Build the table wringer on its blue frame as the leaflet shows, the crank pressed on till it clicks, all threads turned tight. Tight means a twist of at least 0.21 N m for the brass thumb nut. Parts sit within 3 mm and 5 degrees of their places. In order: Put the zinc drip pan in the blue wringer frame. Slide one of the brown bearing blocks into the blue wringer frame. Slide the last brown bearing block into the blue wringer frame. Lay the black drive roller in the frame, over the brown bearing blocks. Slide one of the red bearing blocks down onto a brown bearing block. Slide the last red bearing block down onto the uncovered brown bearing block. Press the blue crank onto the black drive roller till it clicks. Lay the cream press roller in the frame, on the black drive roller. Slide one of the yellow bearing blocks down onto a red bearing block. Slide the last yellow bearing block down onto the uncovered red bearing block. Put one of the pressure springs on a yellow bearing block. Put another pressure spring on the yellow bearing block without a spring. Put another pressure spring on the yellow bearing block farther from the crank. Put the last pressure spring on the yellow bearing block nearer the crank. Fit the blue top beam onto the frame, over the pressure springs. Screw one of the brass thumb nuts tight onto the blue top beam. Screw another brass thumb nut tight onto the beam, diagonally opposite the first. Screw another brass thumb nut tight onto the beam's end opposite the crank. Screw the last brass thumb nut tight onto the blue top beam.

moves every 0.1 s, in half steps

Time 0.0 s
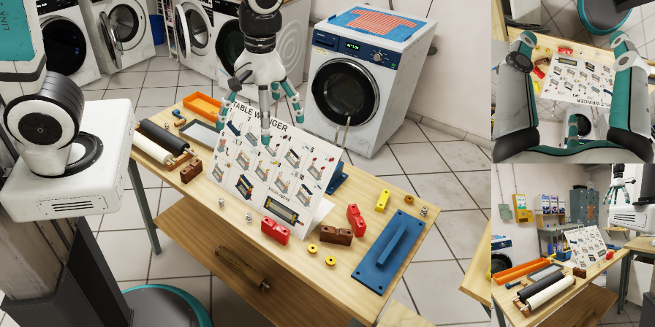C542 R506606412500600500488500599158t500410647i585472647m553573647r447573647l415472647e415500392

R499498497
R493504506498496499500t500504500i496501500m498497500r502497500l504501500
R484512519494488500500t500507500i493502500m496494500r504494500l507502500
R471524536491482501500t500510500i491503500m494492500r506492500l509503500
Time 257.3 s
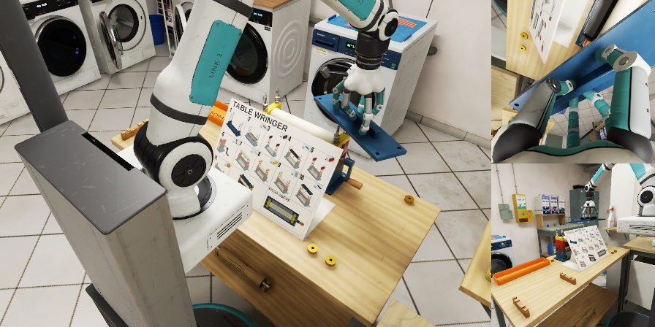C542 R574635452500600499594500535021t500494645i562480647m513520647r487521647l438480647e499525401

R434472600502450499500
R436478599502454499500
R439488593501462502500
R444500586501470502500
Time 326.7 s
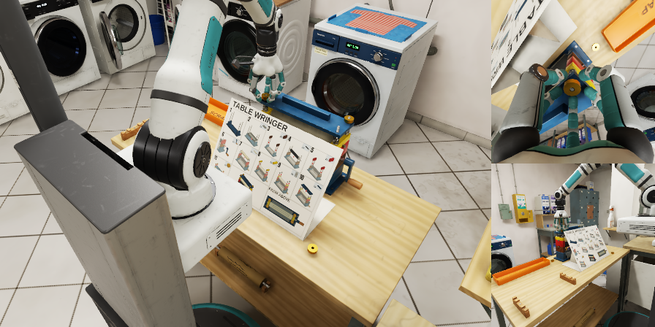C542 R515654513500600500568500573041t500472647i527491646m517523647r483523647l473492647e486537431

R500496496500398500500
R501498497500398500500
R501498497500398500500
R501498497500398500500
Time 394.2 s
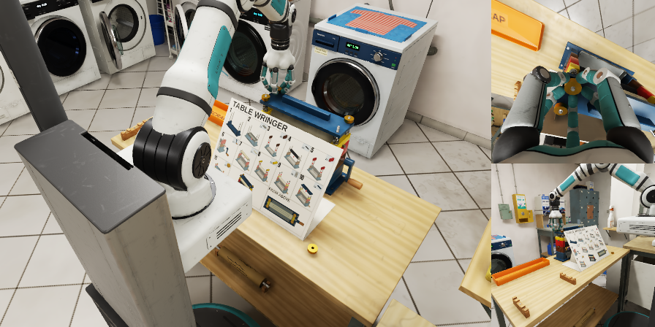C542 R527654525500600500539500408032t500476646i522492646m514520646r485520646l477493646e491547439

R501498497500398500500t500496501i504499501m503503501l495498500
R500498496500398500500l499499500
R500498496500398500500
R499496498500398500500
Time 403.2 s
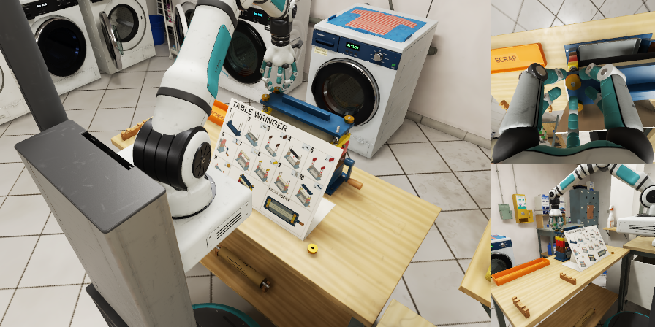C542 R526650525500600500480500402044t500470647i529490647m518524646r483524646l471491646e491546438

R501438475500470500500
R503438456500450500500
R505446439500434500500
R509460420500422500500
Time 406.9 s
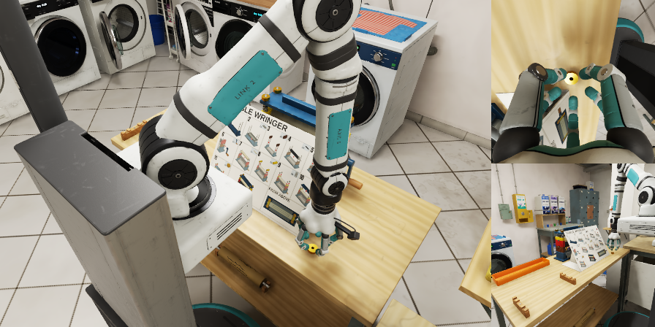C542 R547704399500600500401500516044t500470647i529490647m518524646r483524646l471491646e527542393

hold
R497500499
R496500502
hold
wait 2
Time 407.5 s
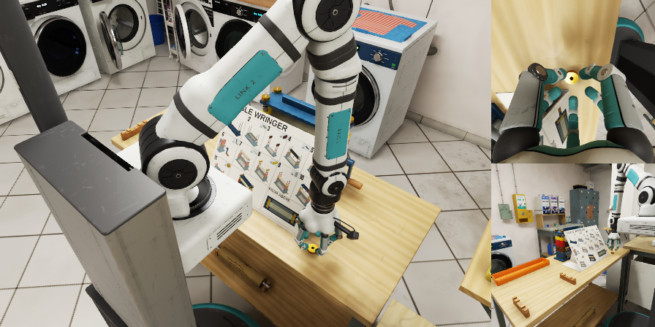C542 R547705400500600500401500516044t500470647i529490647m518524646r483524646l471491646e527542394

R499508498
R500520496
R500532496
R501536497
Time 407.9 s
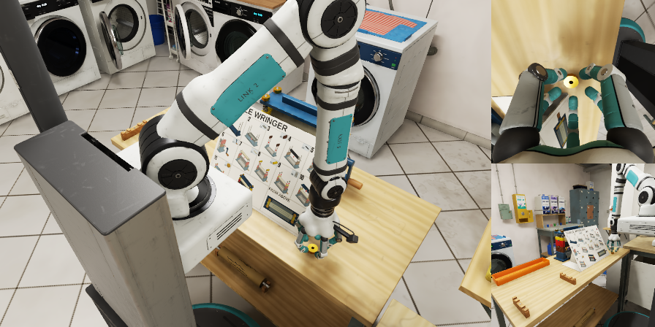C542 R547709399500600500401500516044t500470647i529490647m518524646r483524646l471491646e530546394

R501530497
R499522498
hold
R497502499
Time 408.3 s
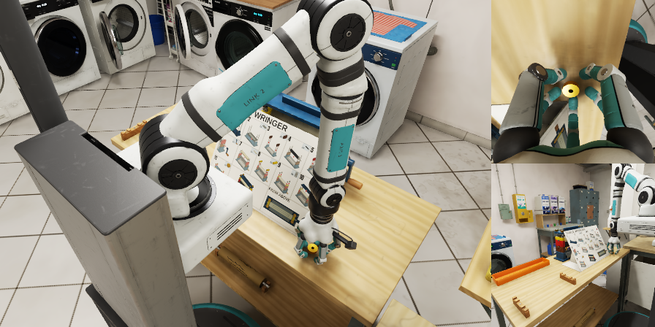C542 R547714399500600500401500516044t500470647i529490647m518524646r483524646l471491646e534550395

hold
hold
Rt500503500i498501500m499499500r500499500l501500500
Rt500506500i495502500m497497500r502496500l504501500
R499498498
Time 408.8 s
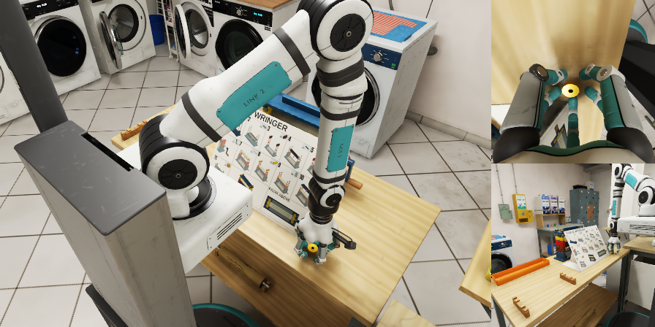C542 R547714399500600500401500516041t500473647i527491647m517523646r483523646l472491646e534551395

Rt500506500i495502500m497496500r503496500l504501500
Rt500506500i495502500m497496500r503496500l504501500
Rt500506500i495502500m497496500r503496500l504501500
Rt500506500i495502500m497496500r503496500l505502500
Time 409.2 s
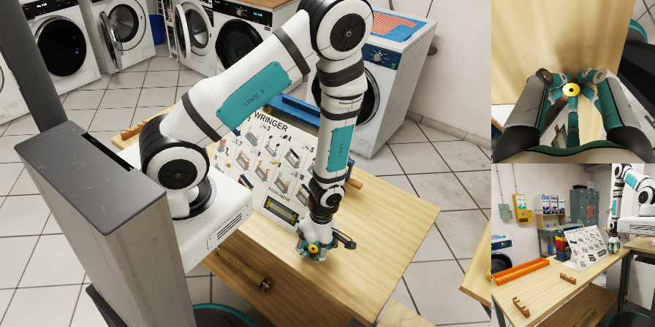C542 R547714399500600500401500516030t500479647i522493647m514519647r486520647l476492647e534551395

Rt500501499i495502500m497496500r500500499l499500500
Ri494502500m497496500r499500499l499500500
Ri494502500m500499500
Ri494502500
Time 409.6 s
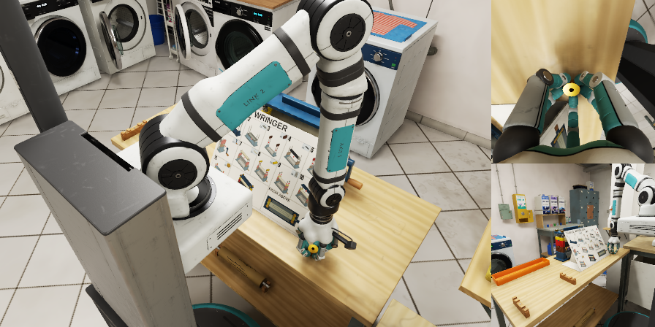C542 R547714399500600500401500516027t500480647i516495647m511516647r486520647l476492647e534551395

Ri498500499m499498499l502501499
Rt500509496i488504492m492489493r507490494l513504494
Rt500516492i479507485m486481487r514481488l523507488
R499496498t500514492
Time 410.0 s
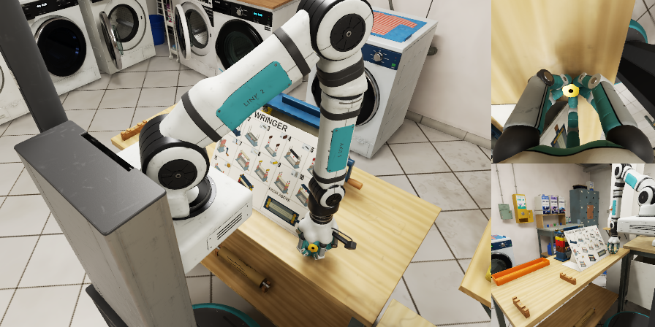C542 R547714399500600500401500516022t500483646i512496646m510512645r486519646l477493646e534551395

R499480498i481506487m488485489l522507488
R497462499m487486489
R500438500i481507487m487486488r512482488l522507487
R499416498502498499500t500514492i479508485m485484487r513480487l524507486
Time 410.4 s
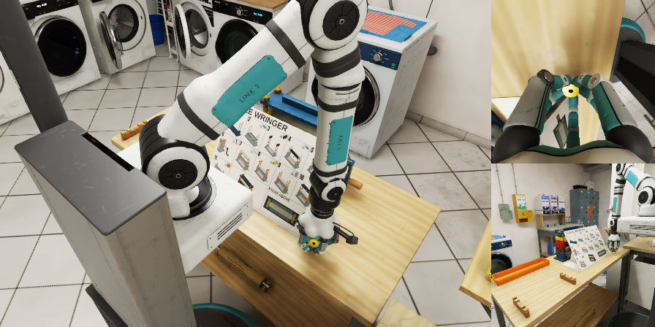C542 R547706399500600500401500516021t500483645i512496646m510512645r487519646l477493646e529544394

R502394495502494499500t500516491i477508483m484482485r514478485l527508484
R502380490500492500500t500517489i475509480m482480482r516476482l529508481
R504372487498488501500
R505372488498482501500t500517489i475509481m482481482
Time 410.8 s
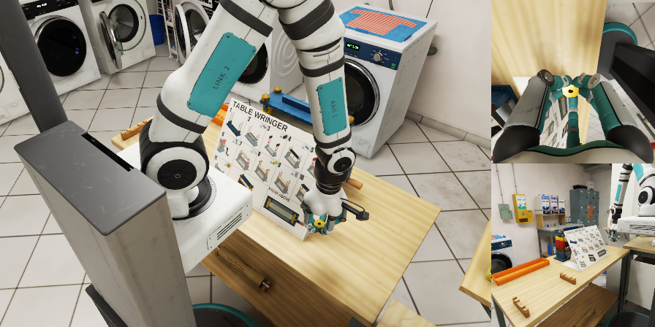C542 R548681397501600500400501510020t500484645i511496645m510511645r486519646l477493646e507526387

R513376507501482502500l530509481
R517380530501484502500
R524392557498486501500
R528404578498490501500
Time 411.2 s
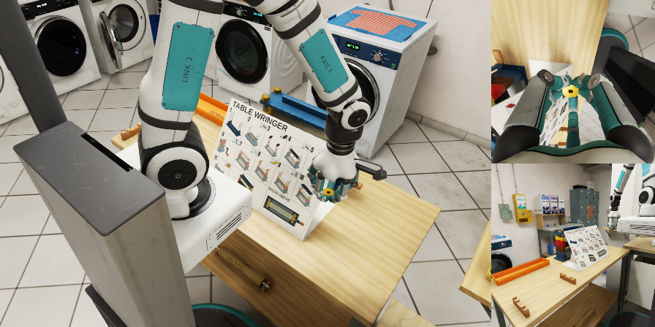C542 R551656403501600500400501497020t500484645i511496645m510511645r486519646l477493646e486517382

R529418593501494502500
R529428602501496502500i476509482r516475482l530509480
R529436606500496500500
R530442610
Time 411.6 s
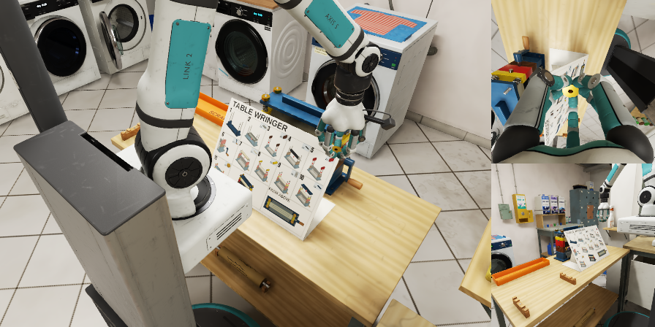C542 R557639425500600499400500493020t500484645i511496645m510511645r486519646l477493646e485517386

R529450613503496501500
R529456613503492501500t500517490m481482483
R529472606502488499500
R525492595502486499500
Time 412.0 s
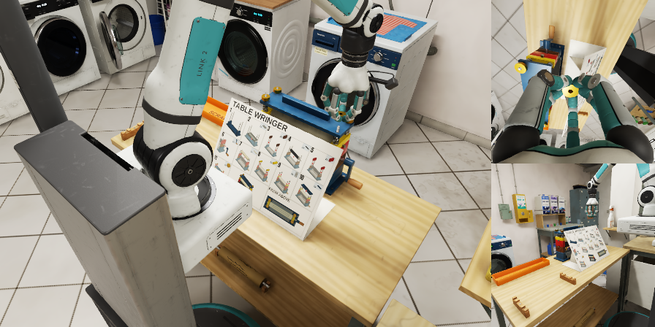C542 R563631447500600500401500489021t500484645i511496645m509512645r486519646l477493646e492521396

R519518573502480499500
R515540553502476499500i477509483l529510480
R512556538503474501500
R510564529501476502500
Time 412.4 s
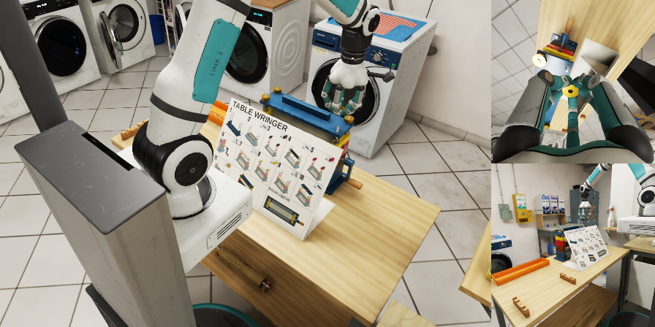C542 R567638464500600500404500471021t500484645i511496645m509512645r486519646l477493646e500527405

R506556517502484499500
R501538506502492499500
R497516499502496499500
hold
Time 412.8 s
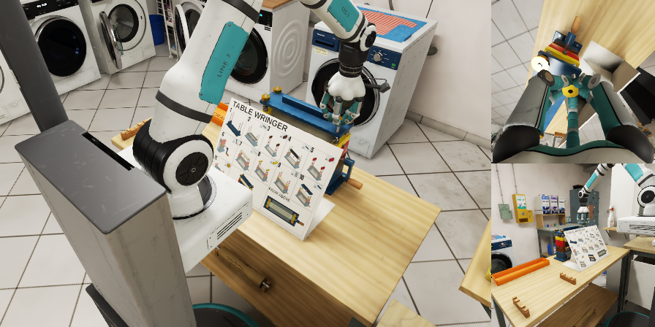C542 R568647467500600500407500463021t500484645i512496645m509512645r486519646l477493646e503530409

Ri477508484r517475481l529511480
hold
hold
hold
R500498496
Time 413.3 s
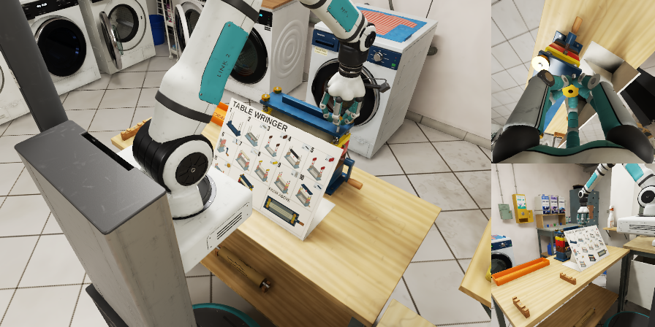C542 R568647467500600500407500463021t500484645i511496645m509512645r486519646l477493646e503530409

hold
hold
R501498497
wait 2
R503502492i478508485l530510480
R507504487
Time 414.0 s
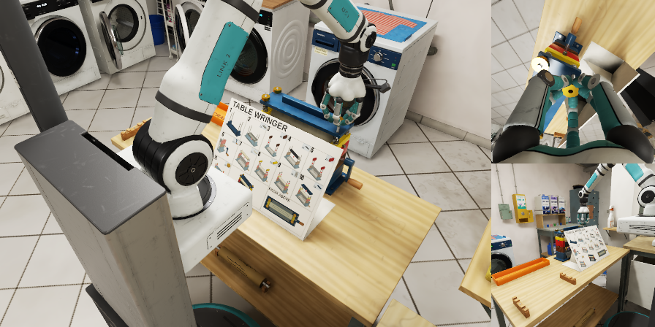C542 R569648466500600500407500463021t500484645i512496646m509512645r486519646l477493646e504530409

R505506488
R502506495i478508484m480482482r517474480
R499512498
R499518498
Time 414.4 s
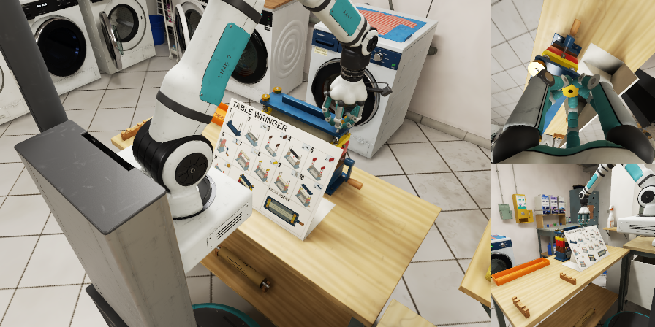C542 R569649465500600500407500463021t500484645i512496646m509512645r486519646l477493646e505531409

R498520496
R498518496
R501510497
Rt499516490i479508485r516475481l530511479
